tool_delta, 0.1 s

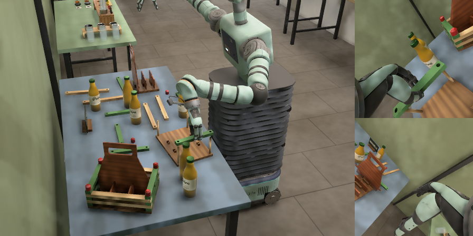R -166 657 2133, 0 100 0, -96 0 -28, 81, tips 13 -10 103, 18 89 104, 3 90 105. L 62 899 1255, -1 100 0, -41 -1 91, 15, tips 14 -24 104, 18 -52 105, 3 -52 105. Base. Camera 1019, 0 54 84, 100 1 0

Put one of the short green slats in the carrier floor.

R500500500t500500500i500500500m500500500 L500499501500500501485t501485495i499509497m500505498 B500500500
